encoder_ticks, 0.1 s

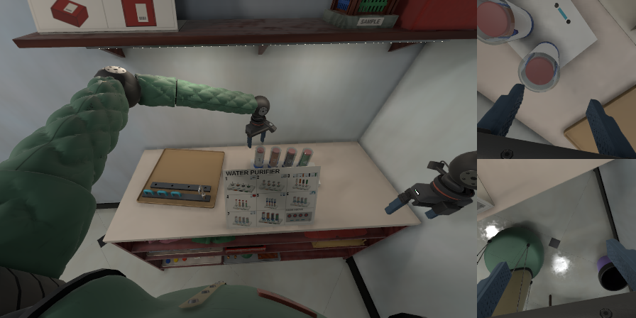R joints 102 99 -113 138 -100 84 -141, 438 -500 316, 0 0 -100, 0 -100 0, 110. L joints 89 23 -107 91 89 -72 -72, 805 -7 230, 0 0 -100, -64 77 0, 72. Torso joints 862. Base. Head 7 47. Camera 141 3 820, 67 8 -74, 12 -99 0
3207,3176,767,3615,914,3003,449,110,3065,2313,827,3081,3057,1227,1229,72,862,0,0,2048,2126,2583

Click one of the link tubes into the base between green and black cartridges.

3207,3177,768,3615,914,3004,448,110,3069,2341,829,3108,3053,1221,1337,72,861,0,0,2048,2126,2583
